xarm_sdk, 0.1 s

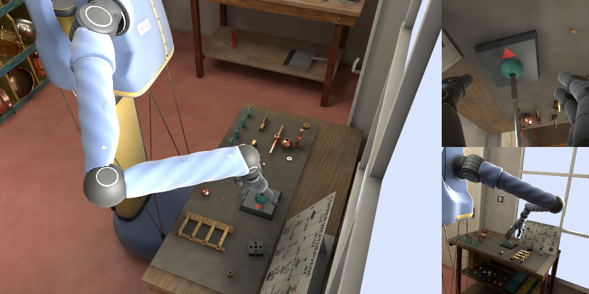R 668 -287 128, 5 38 -92, -93 35 10, 137, tips 0 -80 177, 15 79 179, -15 78 178. Base. Camera 887 -1278 1413, -24 65 -72, 95 32 -3
arm.set_servo_cartesian([667.7, -287.4, 128.0, 173.9, 22.0, -112.7])
arm.set_gripper_position(762)
arm.move_thumb(0.0, -80.4, 177.2)
arm.move_index(15.2, 79.0, 178.7)
arm.move_middle(-15.2, 78.3, 178.2)
base.move(0.0, 0.0, 0.0)

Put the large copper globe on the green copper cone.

arm.set_servo_cartesian([669.6, -273.1, 175.5, 173.8, 21.8, -115.3])
arm.set_gripper_position(674)
arm.move_thumb(0.0, -73.3, 176.2)
arm.move_index(15.2, 68.3, 177.7)
arm.move_middle(-15.2, 66.6, 177.8)
